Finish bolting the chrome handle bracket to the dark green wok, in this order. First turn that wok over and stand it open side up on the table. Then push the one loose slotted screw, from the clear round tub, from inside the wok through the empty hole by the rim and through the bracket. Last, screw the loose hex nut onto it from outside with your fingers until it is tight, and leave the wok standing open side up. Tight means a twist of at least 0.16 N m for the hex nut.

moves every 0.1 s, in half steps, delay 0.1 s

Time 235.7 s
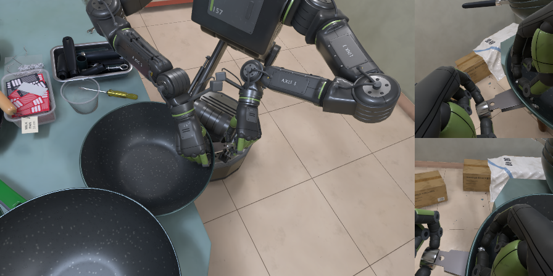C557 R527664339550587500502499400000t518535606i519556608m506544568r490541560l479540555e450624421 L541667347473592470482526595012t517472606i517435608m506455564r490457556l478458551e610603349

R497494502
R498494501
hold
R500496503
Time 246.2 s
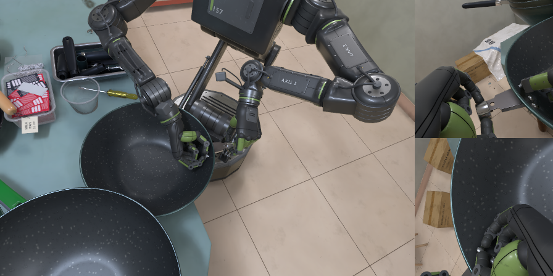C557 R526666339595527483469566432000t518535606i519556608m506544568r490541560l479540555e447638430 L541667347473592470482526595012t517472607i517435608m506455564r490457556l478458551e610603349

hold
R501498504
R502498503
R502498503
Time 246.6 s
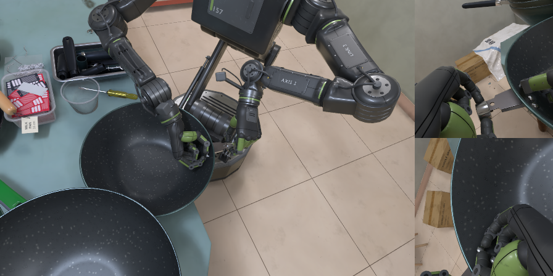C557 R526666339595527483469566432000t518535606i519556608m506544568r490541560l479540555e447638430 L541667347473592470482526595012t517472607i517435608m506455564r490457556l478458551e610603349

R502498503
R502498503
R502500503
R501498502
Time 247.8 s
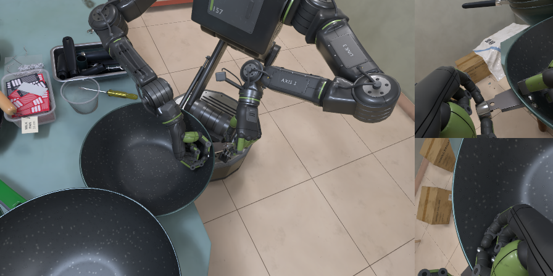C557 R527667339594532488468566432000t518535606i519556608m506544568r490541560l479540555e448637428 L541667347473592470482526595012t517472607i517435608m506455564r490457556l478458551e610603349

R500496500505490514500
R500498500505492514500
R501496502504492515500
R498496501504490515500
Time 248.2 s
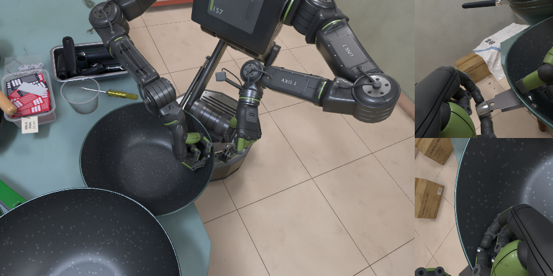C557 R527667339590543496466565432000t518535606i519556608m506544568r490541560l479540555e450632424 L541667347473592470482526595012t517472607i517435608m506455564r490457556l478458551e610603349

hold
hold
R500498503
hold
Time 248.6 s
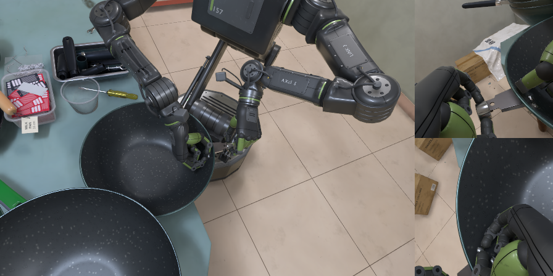C557 R527667339588547500465564432000t518535606i519556608m506544568r490541560l479540555e451630422 L541667347473592470482526595012t517472607i517435608m506455564r490457556l478458551e610603349

hold
hold
R501498502
Re500494497
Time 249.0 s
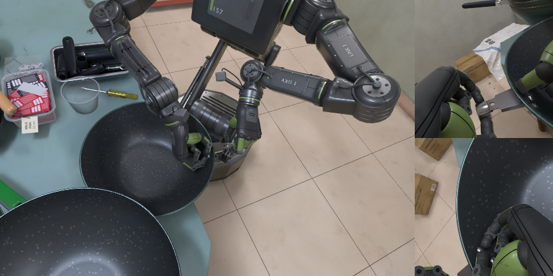C557 R527667339588547500465564432000t518535606i519556608m506544568r490541560l479540555e451630422 L541667347473592470482526595012t517472607i517435608m506455564r490457556l478458551e610603349

R502500503
hold
R502500503 Lt499498499
hold
R505500504
hold
R500498503
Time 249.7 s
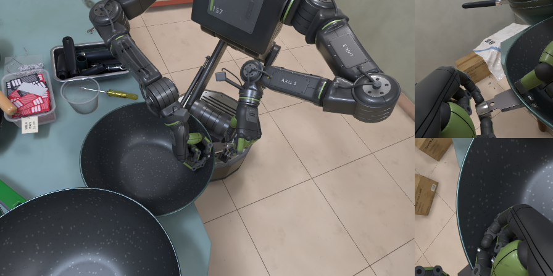C557 R528667339588547500465564432000t518535606i519556608m506544568r490541560l479540555e451629421 L541667347473592470482526595012t517472607i517435608m506455564r490457556l478458551e610603349

hold
hold
hold
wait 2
Re499492498
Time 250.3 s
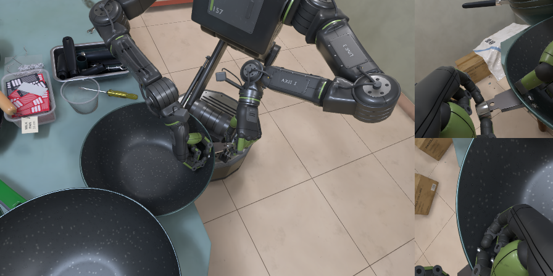C557 R528667340588547500465564432000t518535606i519556608m506544568r490541560l479540555e451629422 L541667347473592470482526595012t517472607i517435608m506455564r490457556l478458551e610603349

Re494466492
Re490442490
Re495434486
R497496502e499436488
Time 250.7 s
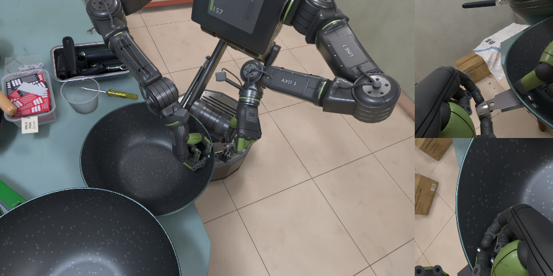C557 R528667340588547500465564432000t518535606i519556608m506544568r490541560l479540555e449619419 L541667347473592470482526595012t517472607i517435608m506455564r490457556l478458551e610603349

Re506436485
Re509436488
R498496501e515442486 Lm500500499e498500501
Re519444488
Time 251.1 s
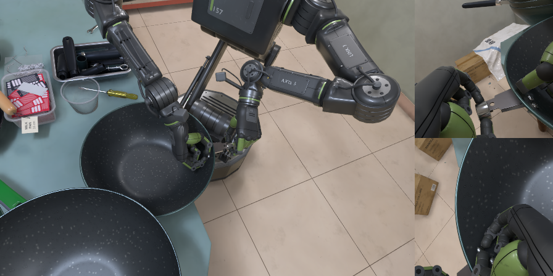C557 R528667340588547500466564432000t518535606i519556608m506544568r490541560l479540555e450608417 L541667347473592470482526595012t517472607i517435608m506455564r490457556l478458551e610603349

R497496502e518450491
Re521454492
R498498501e524464489 Lm500500501
Re522466493
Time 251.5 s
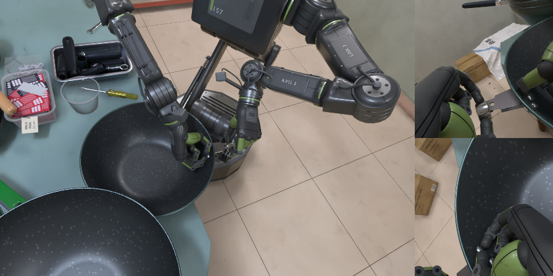C557 R528667340588547500466565432000t518535606i519556608m506544568r490541560l479540555e455597415 L541667347473592470482526595012t517472607i517435608m506455563r490457556l478458551e610603349

R498496501
hold
hold
R500498503 Li501505498
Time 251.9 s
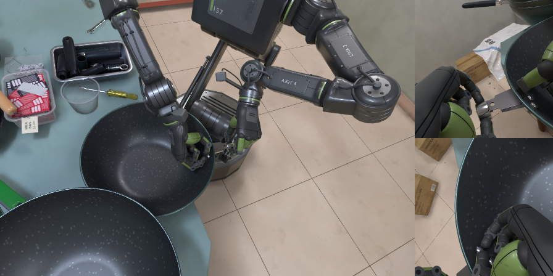C557 R528667340588547500466565432000t518535606i519556608m506544568r490541560l479540555e458592414 L541667347473592470482526595012t517472607i517435608m506455564r490457556l478458551e610603349

R502498503 Lt500499499i501502499
R502500503e499508498 Lt500501500i500499500
R502500503e496510501 Lt500503500i500498500
Re496510501 Lt499505500i499496499
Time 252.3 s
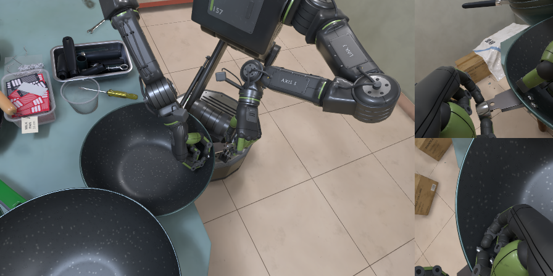C557 R528667340588547501466565432000t518535606i519556608m506544568r490541560l479540555e457593414 L541667347473592470482526595013t517473607i518434608m506455564r490457556l478458551e610603349

R502498503 Lt499506501i499494499m500501503r500502502l500501501
R502498503 Lt500502500i499496500m500501506r500501504l501502505
R501498502498500501500 Lm500500506r500501503l500501503
R500498503 Lm500500506r500501506l501502503
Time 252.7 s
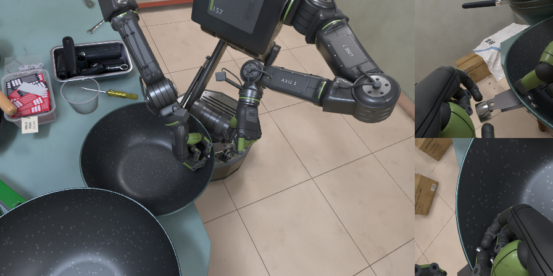C557 R528667340588547500466565432000t518535606i519556608m506544568r490541560l479540555e457594414 L541667347473592470482526595021t516478607i517429608m506456567r490459558l478459553e610603349

Lm500501505l501502503
L500496503502500499500r500501505
L501490502506500495500r500500502
L502484503512500489500r500500502l500500501
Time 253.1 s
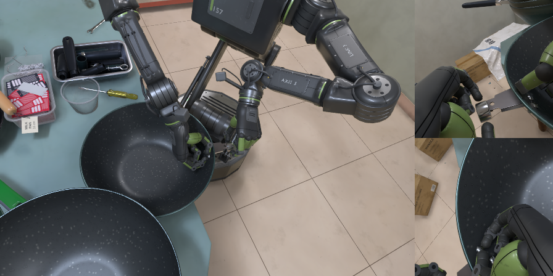C557 R528667340588548500465564432000t518535606i519556608m506544568r490541560l479540555e457593414 L541667347474592470482525595020t517477607i517429608m506457574r490460564l479462557e610603349

L502480509518500484500
L499478518521502482500l500499501
L490484540521502482500
L480490563520502483500l500499501e440480490
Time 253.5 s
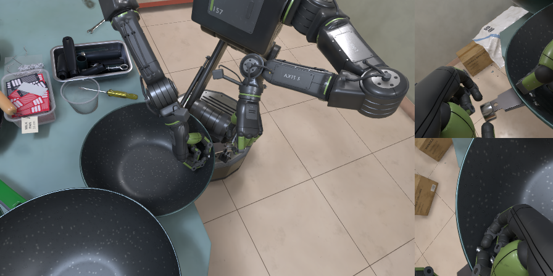C557 R528667340588548500465564432000t518535606i519556608m506544568r490541560l479540555e457593414 L542664349484597482485515598020t517477607i517429608m506457574r490460566l479462559e611598350

L470498580518502484500e414490489
L462504589515502486500e391488495
Re496508501 L455512589512504489500e378480504
L447514583508506491500e375474517
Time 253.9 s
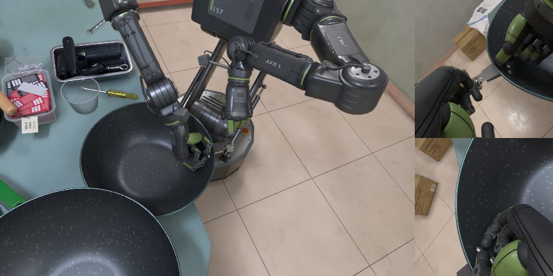C557 R528667340588547500465564432000t518535606i519556608m506544568r490541560l479540555e457593414 L537663366496600496488504599020t517477607i517429608m506457574r490460566l479461559e592595348

L438518577506508495500e379490526
L431520572502510499500e389512529
L427522570500510500500e395526534
L427520570500510500500e403528541
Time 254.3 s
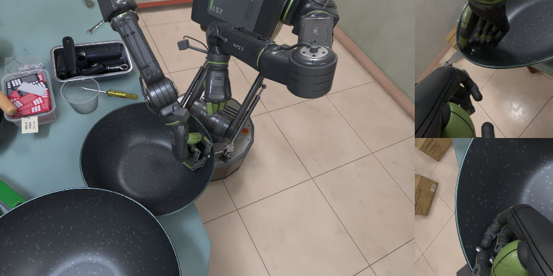C557 R528667340588547500465564431000t518535606i519556608m506544568r490541560l479540555e457594414 L524668383500600499494501600020t517477607i517429608m506457574r490460566l479461559e565593354

L426522568501512502500e419542539
L423522561501512502500e434574535
L420520543500508500500e451590535
L415520524500506500500e466586531
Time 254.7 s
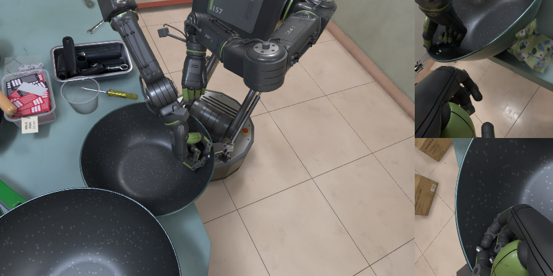C557 R528667340588547500465564431000t518535606i519556608m506544568r490541560l479540555e457594414 L507673398500600500502500600020t517477607i517429608m506457574r490460566l479461559e546604363

L411520505500504503500e474576532
L404518490e478568534
L409518479e477548535
L414518472e474520532
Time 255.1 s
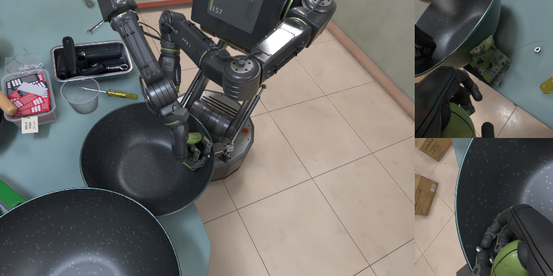C557 R528667340588547500465564431000t518535606i519556608m506544568r490541560l479540555e457594414 L487677401501600500505500600020t517477607i517429608m506457574r490460566l479461559e539621371

L423514468e479518528
L435512467e482518526
L446512465
L455512467e487512520
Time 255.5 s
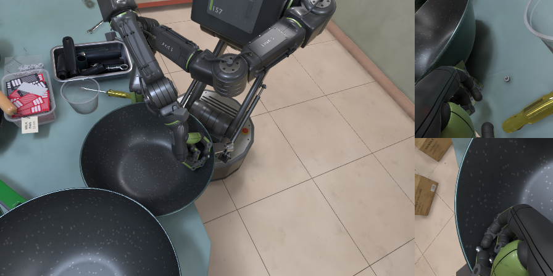C557 R528667340588547500465564431000t518535606i519556608m506544568r490541560l479540555e457594414 L470682395501600500504499600020t517477607i517429608m506457574r490460566l479461559e534626378

L467512473e492516516
L476510478e491512514
L482508483
L489506488
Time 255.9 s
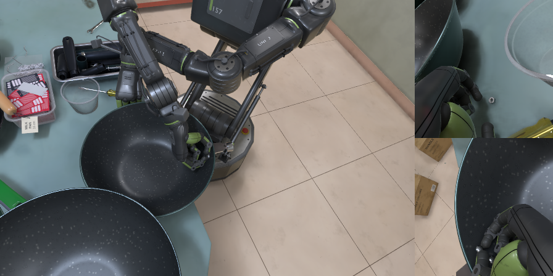C557 R528667340588547500465564431000t518535606i519556608m506544568r490541560l479540555e457594414 L461685389501600500504500600020t517477607i517429608m506457574r490460566l479461559e532628382

L495502494
hold
L503498500
hold
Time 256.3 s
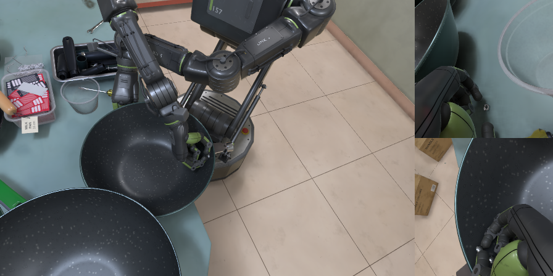C557 R528667340588547500465564431000t518535606i519556608m506544568r490541560l479540555e457594414 L459686388500600500505500600020t517477607i517429608m506457574r490460566l479461559e531629383

hold
hold
hold
L504498499
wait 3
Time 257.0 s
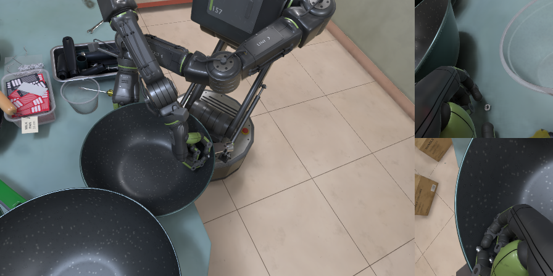C557 R528667340588547500465564431000t518535606i519556608m506544568r490541560l479540555e457594414 L460686388500600500505500600020t517477607i517429608m506457574r490460566l479461559e531629383

L502500499t501495500i501505500
L501502494
L501504492500498500500i501505500
L502506493i500505500
L502506496499498498500t500499500
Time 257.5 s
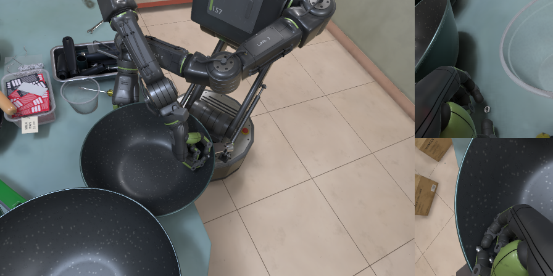C557 R528667340588547500465564431000t518535606i519556608m506544568r490541560l479540555e457594414 L459687386500600500504500600013t517473607i518433608m506457574r490460566l479461559e531629383

L502506496t500498500
L500506497
L503504498t500497498i501504498m500500499r500500499l500500499e504512502
Lt500498500i500500499m500500501r499500500l501500500
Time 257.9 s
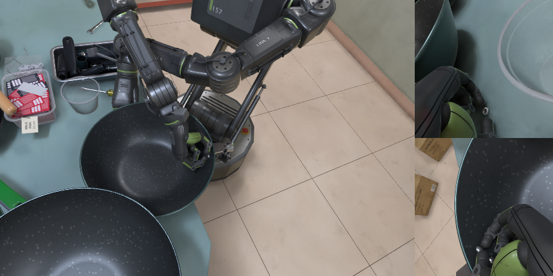C557 R528667340588547500465564431000t518535606i519556608m506544568r490541560l479540555e457594414 L459689385501600500503500600009t517471607i518437608m506457574r490460566l479461559e531630383

Lt500499500i500499500m500500501r499500500
Lr500500501l500500501
hold
L500498500
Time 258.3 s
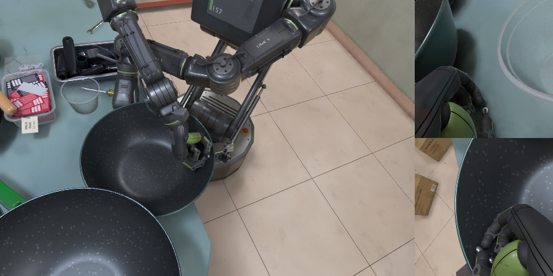C557 R528667340588547500465564431000t518535606i519556608m506544568r490541560l479540555e457594414 L460689385501600500503500600007t517469606i518437608m506457575r490460566l479461559e532631384

L500500500
L501502502
hold
hold
